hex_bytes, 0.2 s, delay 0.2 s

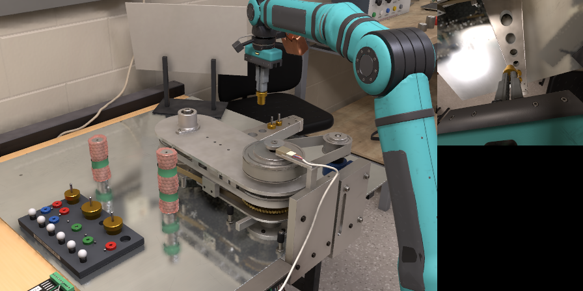R 127 519 1432, -1 100 -1, -63 0 77, 5. Base. Camera 730, 0 45 90, 100 0 0

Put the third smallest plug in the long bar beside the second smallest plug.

7E381194A7F67F87E5FFF800800800
